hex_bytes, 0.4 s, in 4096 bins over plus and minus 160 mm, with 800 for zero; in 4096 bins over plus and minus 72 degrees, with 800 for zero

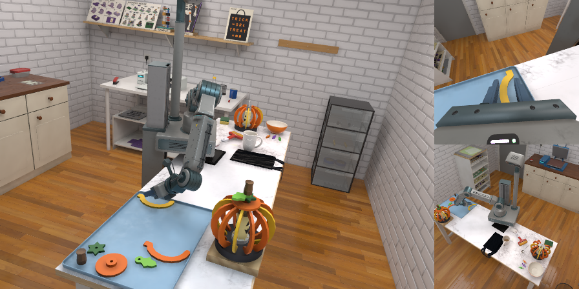R -191 679 1087, -69 57 45, 54 0 84, 33. Base. Camera 738, 4 38 92, 99 -11 0

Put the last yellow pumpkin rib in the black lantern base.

73D7988A4800800800B39800800800
